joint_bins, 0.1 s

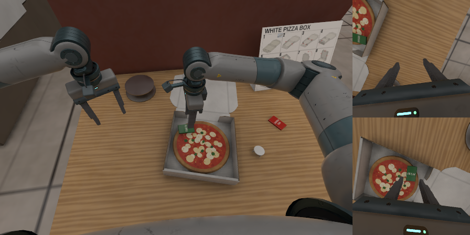R joints 71 30 -79 120 -104 99 -3, 493 -96 97, 0 0 -100, 100 0 0, 56. L joints 80 45 -78 125 87 -98 106, 491 196 161, -1 0 -100, -44 90 0, 83. Torso joints 715. Base. Head -6 54. Camera 128 -5 629, 57 -6 -82, -10 -100 0

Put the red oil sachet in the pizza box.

127 140 131 132 129 127 130 111 128 128 128 128 128 128 128 166 128 128 128 128 128 128
